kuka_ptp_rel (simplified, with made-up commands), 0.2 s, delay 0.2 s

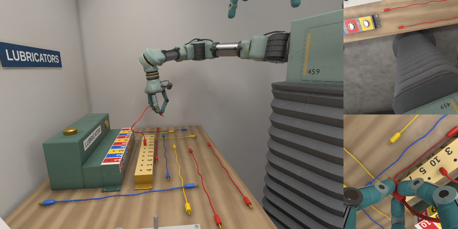R joints 101 68 -109 82 131 -107 49, 451 -512 187, -13 1 -99, 99 -4 -13, 11, tips 0 -17 148, 10 -1 143, -14 3 146. L joints 129 9 -85 86 -97 128 -53, 383 -23 518, 0 0 -100, 0 -100 0, 142, tips 0 82 147, 71 -41 147, -71 -41 147. Torso joints 479. Base. Camera 761 344 384, -39 -89 -23, -91 41 -3

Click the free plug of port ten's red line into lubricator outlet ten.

R: PTP_REL {A1 -2.80, A2 0.08, A3 2.70, A4 -3.47, A5 -8.46, A6 11.61, A7 -2.40}
R: GRIP(0.0)
L: PTP_REL {A1 -0.02, A2 0.03, A3 -0.03, A4 -0.02, A5 -0.01, A6 0.00, A7 -0.05}
